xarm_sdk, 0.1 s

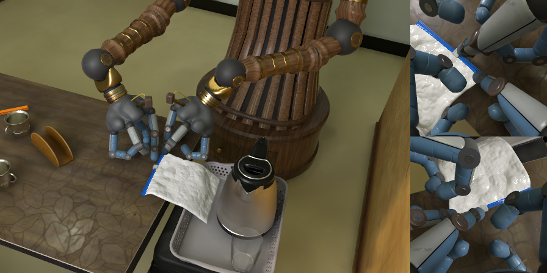R 802 -124 33, 14 62 -77, 57 -69 -45, 15, tips 0 0 178, 34 0 132, 0 35 132, -34 0 132. L 753 -105 20, 48 -43 -77, -8 -89 45, 15, tips 0 0 179, 34 0 132, 0 -35 132, -35 0 132. Camera 1538 280 842, -71 -25 -66, -38 92 6
right.set_servo_cartesian([802.1, -124.1, 33.4, -149.4, -26.9, 24.5])
right.set_gripper_position(63)
right.move_thumb(0.0, 0.4, 178.3)
right.move_index(34.3, 0.2, 132.1)
right.move_middle(0.2, 34.6, 132.4)
right.move_ring(-34.5, 0.1, 132.4)
left.set_servo_cartesian([753.1, -105.4, 19.7, 149.5, -27.3, 10.2])
left.set_gripper_position(65)
left.move_thumb(0.0, -0.2, 178.8)
left.move_index(34.4, -0.2, 132.4)
left.move_middle(0.2, -34.7, 132.2)
left.move_ring(-34.5, -0.1, 132.2)

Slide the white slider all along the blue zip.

right.set_servo_cartesian([793.1, -121.1, 23.3, -149.0, -26.8, 24.5])
right.move_thumb(0.0, 0.9, 178.3)
right.move_index(34.4, 0.2, 132.0)
right.move_middle(0.2, 34.1, 132.8)
right.move_ring(-34.6, 0.1, 132.3)
left.set_servo_cartesian([752.5, -105.6, 15.5, 149.5, -27.2, 10.2])
left.move_thumb(0.0, -0.3, 178.1)
left.move_index(34.5, -0.2, 132.3)
left.move_middle(0.2, -34.2, 131.7)
left.move_ring(-34.7, -0.1, 132.1)
